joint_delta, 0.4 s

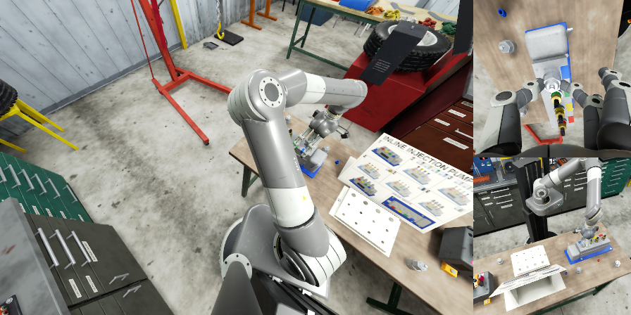R joints -55 54 -79 111 34 82 144, 554 -13 181, 0 0 -100, -82 57 0, 24, tips 0 -25 175, 30 94 176, 0 23 177, -30 97 176. Torso joints 818. Base. Camera 2 180 819, 46 17 -87, 35 -94 0

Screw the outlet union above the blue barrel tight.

R499499499499498501500509t500496500i500500500m500505500r500500500 B500500500
